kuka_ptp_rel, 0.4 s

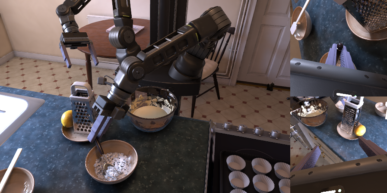R joints 29 -31 -12 139 39 60 58, 361 -266 1074, 60 55 -58, 76 -61 21, 110. L joints -1 46 32 84 129 -33 111, 672 -81 984, 49 -39 -78, -69 38 -62, 13. Torso joints 534. Camera 1160 229 1551, -78 -22 -59, -27 96 0

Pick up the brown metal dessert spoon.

L: PTP_REL {A1 0.78, A2 0.12, A3 1.62, A4 -2.00, A5 -0.26, A6 -6.07, A7 -8.93}
L: GRIP(0.5)
